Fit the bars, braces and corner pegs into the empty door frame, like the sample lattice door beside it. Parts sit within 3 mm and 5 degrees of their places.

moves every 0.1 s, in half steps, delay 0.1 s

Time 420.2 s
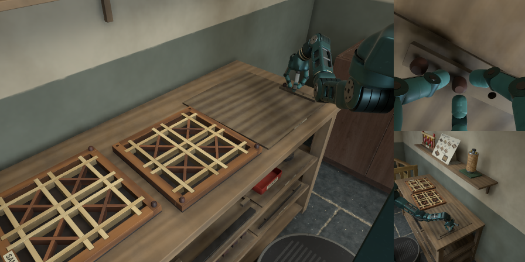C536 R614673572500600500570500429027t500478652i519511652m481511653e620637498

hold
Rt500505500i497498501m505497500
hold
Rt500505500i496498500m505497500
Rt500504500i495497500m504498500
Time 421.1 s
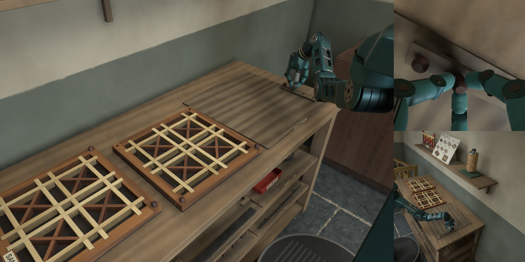C536 R614671572500600500570500429013t500486652i513508652m488507652e620636498

R500466500t500515492i480489487m519489487
R500472500i479488486m521488486
R500484500t500516492
Ri478487486
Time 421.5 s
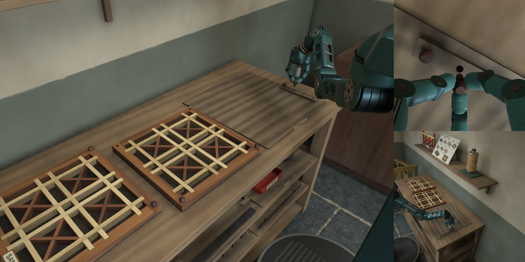C536 R614665572500600500570500429012t500486651i513508652m488507651e620634500

hold
hold
R480494492500498500500i479488487m520488487
R457486484500496500500
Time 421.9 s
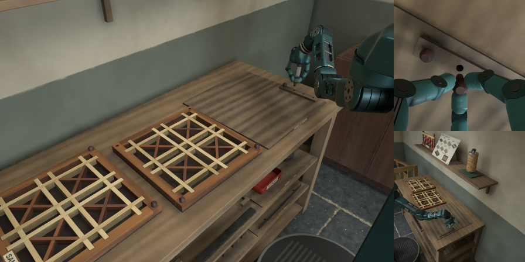C536 R614665572500600500570500429012t500486651i513508652m488507651e620634500

R427482475501494499500
R407482467500494500500t500515492i480488487m519489487
R396486464500492500500
R396488464499492499500
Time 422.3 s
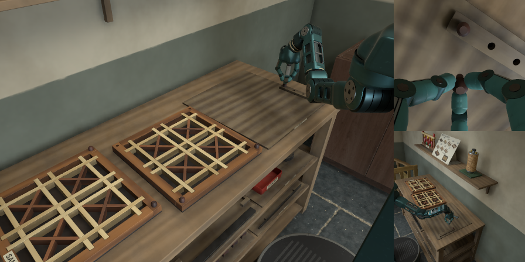C536 R598661567500600500573500432012t500486651i513508652m488507651e613637498

R397490463499492499500
R397492463500492500500
R397496463500492500500
R396496464499492501500
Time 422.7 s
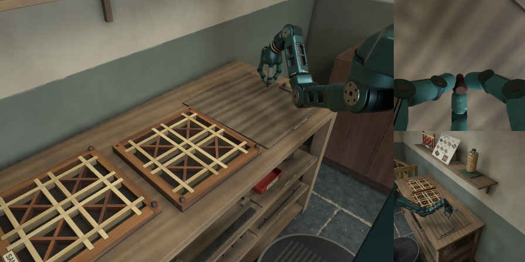C536 R576659559501600500577500436012t500486651i513508652m488507651e600641496

R396498464499492501500
R397498463500492500500
R397500463500492500500
R396502461500492500500
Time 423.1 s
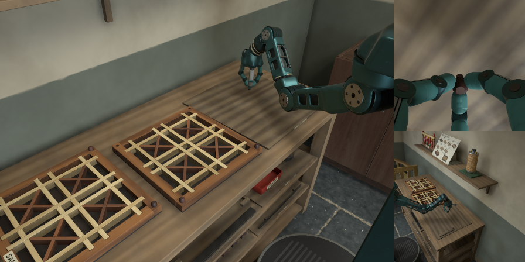C536 R555659551501600500581500441012t500486651i513508652m488507651e588641492

R396502464501492501500
R396504464501492501500
R396506464500492500500
R397508463500492500500
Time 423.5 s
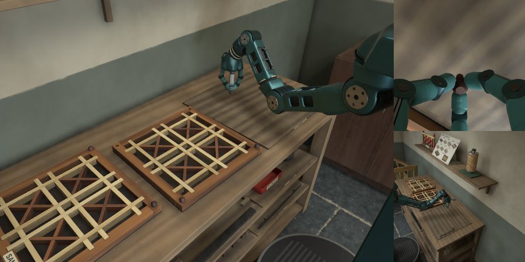C536 R533660544500600500584500446012t500486651i513508652m488507651e576640488

R397508463500490500500
R399510464501492501500
R396512464501492501500
R400516466500492500500
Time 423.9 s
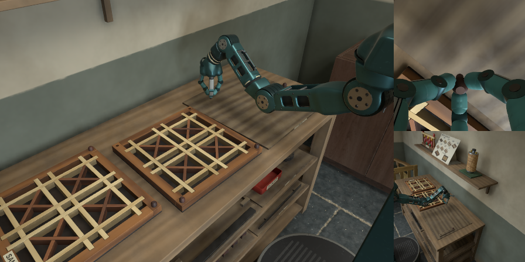C536 R511662536501600500587500451012t500486651i513508652m488507651e564636483

R412514468500492500500
R430514475501494501500
R450514483
R467514488500498503500
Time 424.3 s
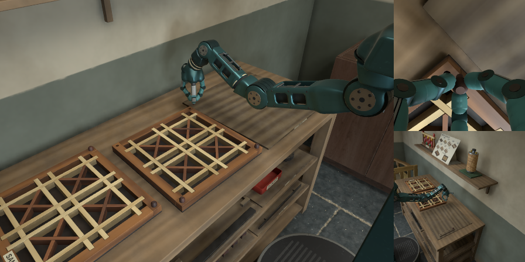C536 R494665530501600501590499456012t500486651i513508652m488507651e555629479

R483508495m519489488
hold
R500500500
hold
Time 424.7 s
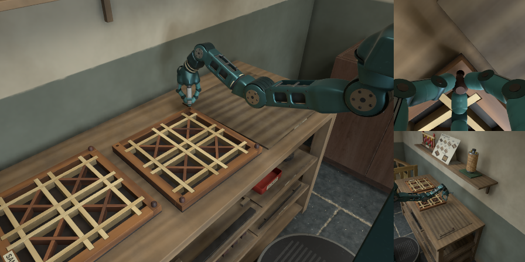C536 R491667529500600501590500456012t500486651i513508652m488507651e553627478

hold
R500504500
R501508501
R501510501
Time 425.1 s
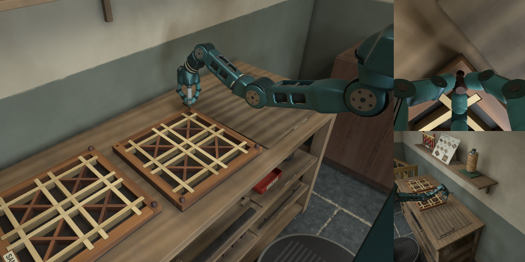C536 R491667529500600501590500456012t500486651i513508652m488507651e553627477

R501508501
R500508500
R500508500
hold
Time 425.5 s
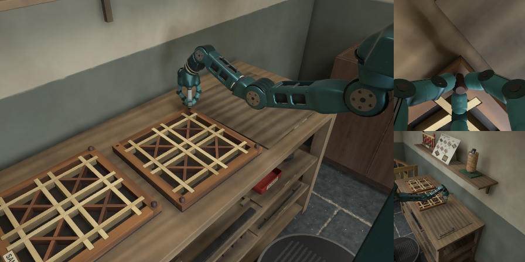C536 R491669529500600500590500456012t500486651i513508652m488507651e553628477

R500502500
hold
hold
R500506500
R500512500
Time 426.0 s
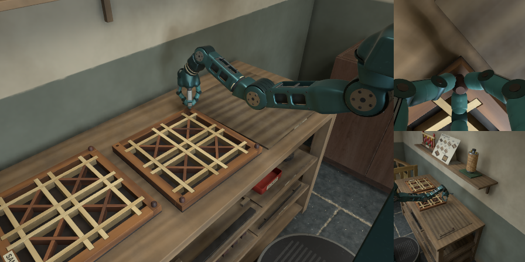C536 R491670529500600501590500456012t500486651i513508652m488507651e553628477

R500514500
R500510500
R500506500m518489489
hold
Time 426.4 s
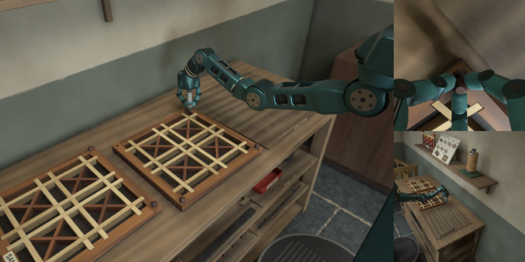C536 R491672529500600500590500456012t500486651i513508652m488507651e554629477

hold
hold
Rt500490500i507504499m494504499
Rt500491498i506504499
hold
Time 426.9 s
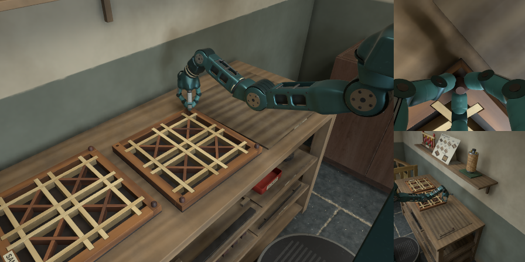C536 R491672529500600500590500456013t500485651i514508651m488507651e554629477

Rt500495500i506503501m492504501
Rt500500502i502501501m497502501
Ri500500502m499500502
Rt500502502
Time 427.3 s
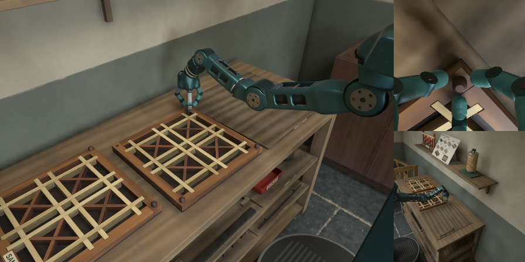C536 R491672529500600501590500456030t500477651i520512651m480512651e554629477

hold
Ri499499500
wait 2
R500490500
R504480501
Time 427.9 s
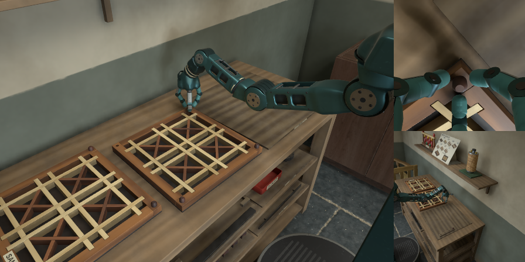C536 R491672529500600500590500456027t500479652i519511653m481511653e554629477

R529476513500502500500
R559480526501504501500
R583484538500508503500
R597484546500508503500
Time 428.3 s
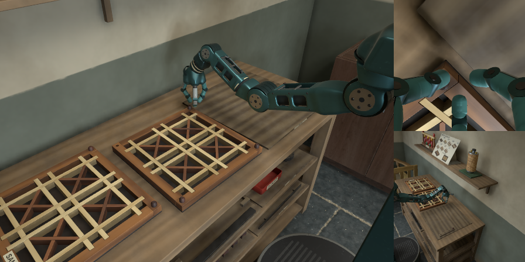C536 R499667532499600501589501454027t500479652i519511652m481511653e557632478

R603486549500508503500
R604488547501508501500
R603490546501508501500
R603492546501508501500
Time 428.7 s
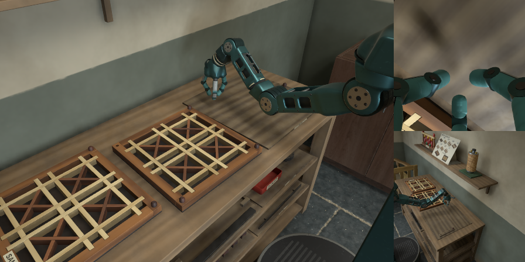C536 R520665542497600502586504449027t500479652i519511652m481511653e568639484

R603494546501510501500
R604494547501510501500
R604494547500508503500
R602496547500508503500
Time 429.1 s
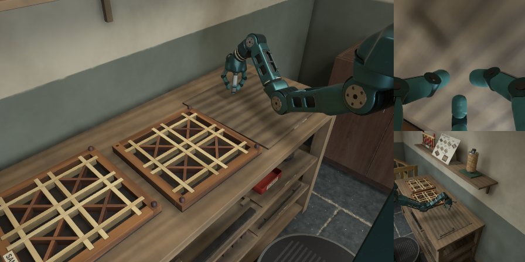C536 R542663552495600504582506443027t500479652i519511652m481511653e580642488

R602496547501508501500
R604498547501508501500
R604500547501508501500
R604500547503510503500
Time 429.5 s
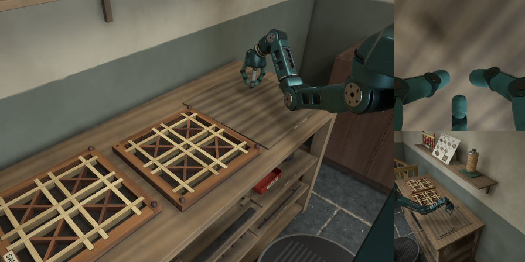C536 R563663562494600504579508439027t500479652i519511652m481511653e593641493

R603502546503510503500
R602502547501508501500
R603504549501508501500
R602506547503508503500
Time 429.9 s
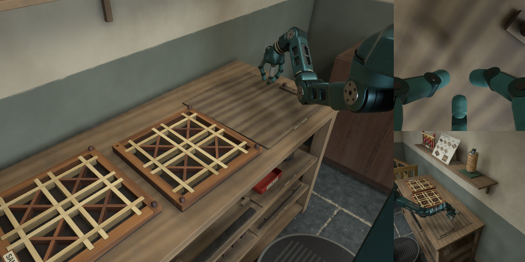C536 R585663572492600506575510434027t500479652i519511652m481511653e605638497

R587508539504508501500
R571506532503506500500
R551508521501504501500
R536506518
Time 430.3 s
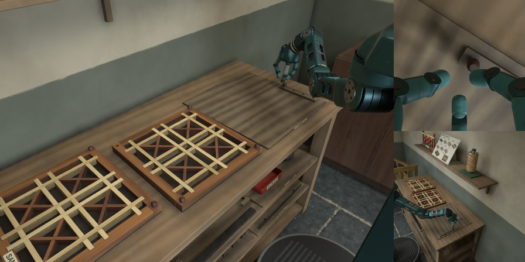C536 R602665580491599508571512431027t500479652i519511652m481511653e615633501

R517506508500502500500
hold
hold
hold
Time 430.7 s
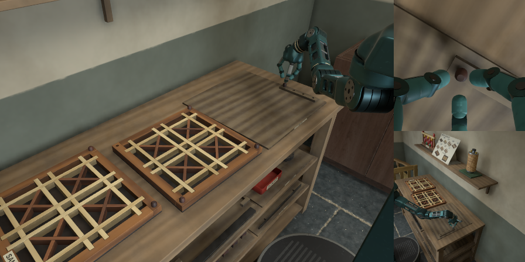C536 R605666581491599508570512430027t500479652i519511652m481511653e618630502

hold
R500512497
R500524497501500499500
R499530499
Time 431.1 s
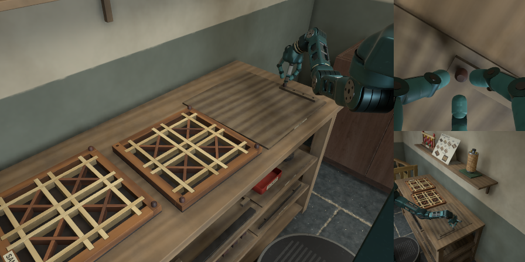C536 R605667581491599508570512430027t500479652i519511652m481511653e618631501

R497528500
R500524500
R500518500
hold
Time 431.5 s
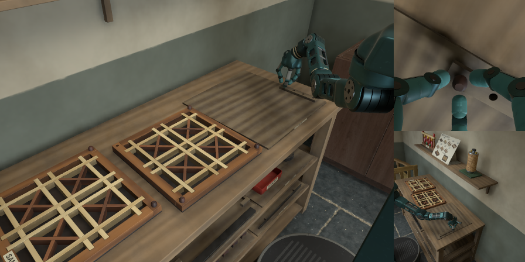C536 R605673581492599509570512430027t500479652i519511652m481511653e617634500

hold
hold
Rt500505500i496497500m505497500
hold
Rt500505500i496497500m505497500
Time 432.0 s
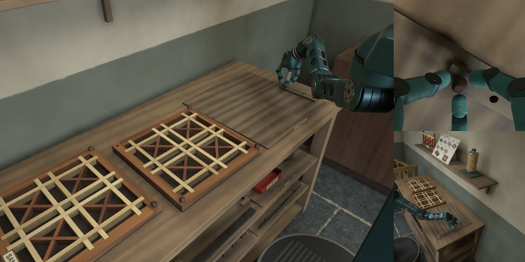C536 R605673581492599509570512430023t500481653i517510653m483510653e617634500

Rt500504500i495497500m504498500
R500492500t500506497i492495496m508495496
R500484500t500514493i483490490m518490489
R500472500t500518490i478487485m523487484
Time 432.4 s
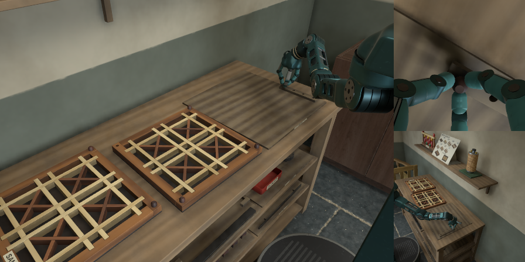C536 R605672581492599509570512430014t500485652i514508652m487508653e617634500

R500466500t500515492i481489488m520489487
R500466500t500514493i482490489m518489489
R500474500t500513493
R500486497
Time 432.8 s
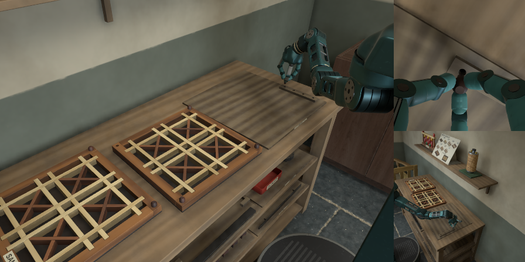C536 R605666581492599509570512430012t500486652i513507652m487507652e618632501

hold
R500500500
hold
hold
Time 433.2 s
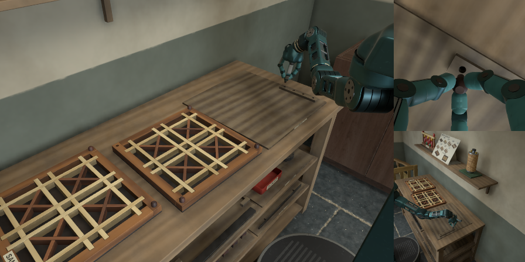C536 R605665581492599509570512430012t500486652i513507652m487507652e618631501

R500486500
R500476500
R500474500
R500482500
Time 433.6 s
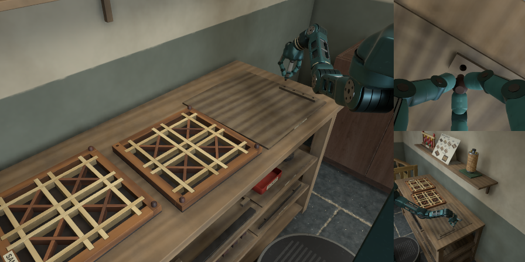C536 R605662581492599509570512430012t500486652i513507652m487507652e618630502

hold
hold
hold
B498500503
B492500511
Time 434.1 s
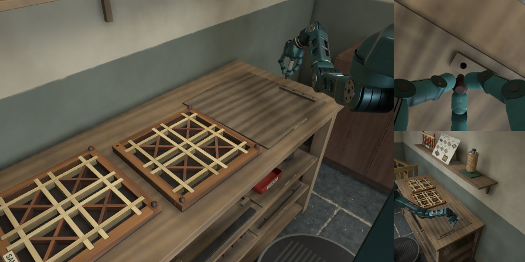C536 R605660581492599509570512430012t500486652i513507652m487507652e618629502

B483500524
R499496496 B474499538
Rm517490489 B465498550
B458498559
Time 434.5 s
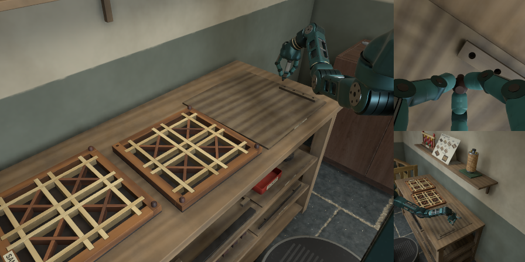C536 R599660576491599508574512434012t500486652i513507652m487507652e617629497

R500500497 B453497565
B449497572
B446496577
R500498500 B444496579
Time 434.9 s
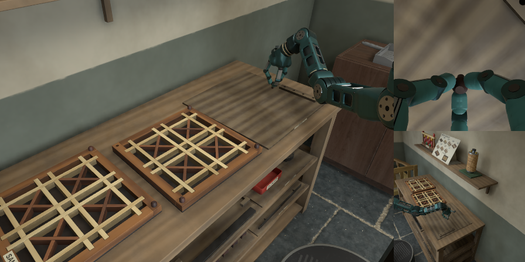C536 R583660555490599506585512449012t500486651i513507652m487507652e614629482

B444496580
B445496577
B448496573
B453497566
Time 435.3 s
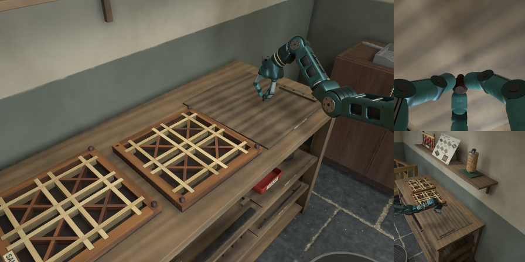C536 R569660526489599504595512470012t500486651i513507652m487507652e616629463

B459497556
R498502502 B466498547
R498502502 B474499535
R500502502 B483499522
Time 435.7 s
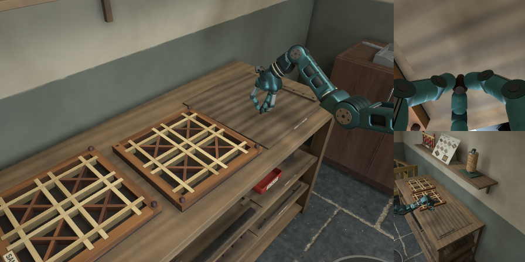C536 R563660503488599502598512487012t500486651i513507652m487507652e621629449

R501502504 B493499512
B504499510
B516500518
B529500535
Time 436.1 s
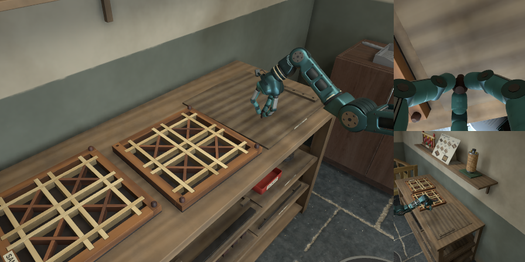C536 R562660498488599502599512492012t500486651i513507652m487507652e622629446

R492504497 B542501552
B552503564
R492504494 B560504573
B564504576
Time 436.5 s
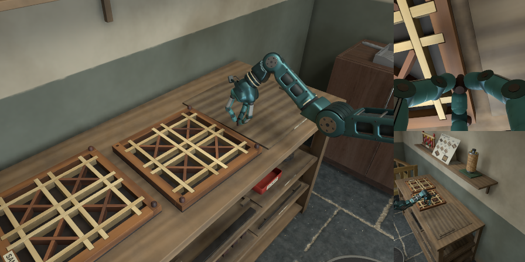C536 R532660482488599500599512504012t500486651i513507652m487507652e598629437

B566505577
B565505577
B561505571
B554504561
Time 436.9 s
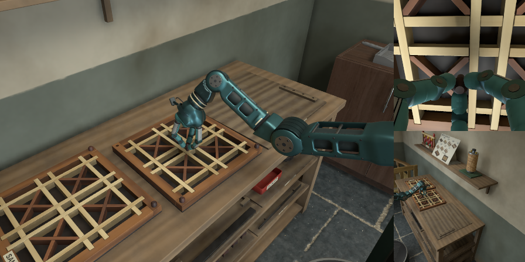C536 R486660445488599497596512525012t500486651i513507652m487507652e561629416

B544503550
R505496504 B532502535
B518501520
R506494507 B509501504
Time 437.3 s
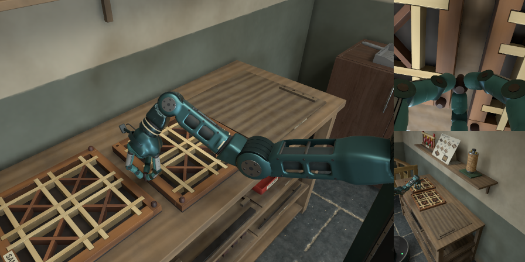C536 R459661413489599496591511540012t500486651i513507652m487507652e537629396

R506496507 B511501488
B524500472
R497504501 B539499455
B551498442
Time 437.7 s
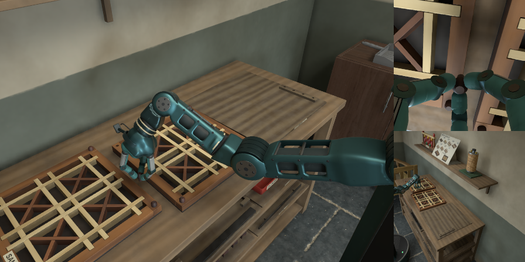C536 R456659415488599496592512538012t500486651i513507652m487507652e532629396

R494506500 B559497434
B563497430
B562497430
B557497435
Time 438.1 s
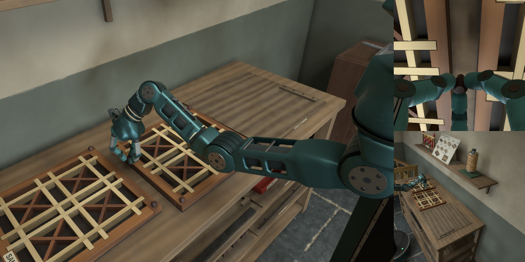C536 R444660436488599498597512521012t500486651i513507652m487507652e517629404

B549498443
B537498457
B523499472
hold
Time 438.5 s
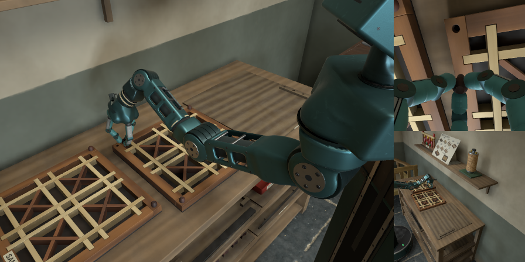C536 R437661457488599500599512506012t500486651i513507652m487507652e504629414

R504494496i481490488
R502496496
hold
hold
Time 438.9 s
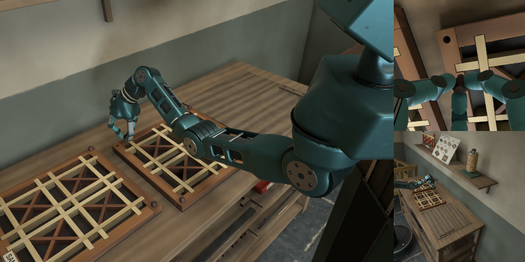C536 R438660460488599500599512503012t500486651i513507652m487507652e503629415

hold
hold
hold
R494500502500508500500
